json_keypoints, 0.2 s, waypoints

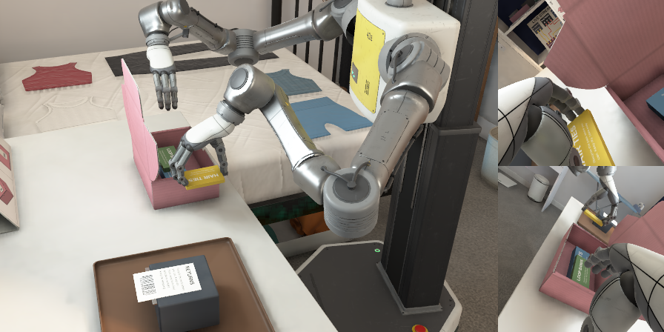R 635 -149 919, 0 9 -100, -7 99 9, 104, tips 7 -23 126, 25 126 126, 7 126 128, -11 126 123. L 574 243 906, 2 1 -100, -98 -20 -2, 85, tips 10 3 134, 25 -98 135, 7 -99 135, -12 -93 132. Base. Camera 632 1354 1578, -13 -85 -51, -99 14 1
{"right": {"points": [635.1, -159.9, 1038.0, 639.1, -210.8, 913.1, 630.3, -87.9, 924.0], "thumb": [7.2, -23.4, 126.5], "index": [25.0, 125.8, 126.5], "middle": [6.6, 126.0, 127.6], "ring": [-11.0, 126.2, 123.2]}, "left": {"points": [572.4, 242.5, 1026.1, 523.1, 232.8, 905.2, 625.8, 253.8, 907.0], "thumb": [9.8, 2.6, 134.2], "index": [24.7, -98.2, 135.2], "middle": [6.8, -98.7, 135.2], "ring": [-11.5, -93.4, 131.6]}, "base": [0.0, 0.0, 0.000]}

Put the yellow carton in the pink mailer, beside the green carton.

{"right": {"points": [635.1, -160.4, 1038.0, 639.1, -211.0, 912.9, 630.3, -88.3, 924.1], "thumb": [7.6, -23.0, 126.4], "index": [25.0, 125.9, 126.4], "middle": [6.6, 125.7, 127.6]}, "left": {"points": [586.3, 190.2, 1025.1, 544.2, 181.6, 904.4, 632.5, 200.1, 906.0], "thumb": [7.8, -10.4, 135.3], "index": [24.3, -90.4, 135.7], "middle": [6.7, -93.9, 134.5], "ring": [-11.5, -93.1, 131.5]}, "base": [0.0, 0.1, 0.000]}
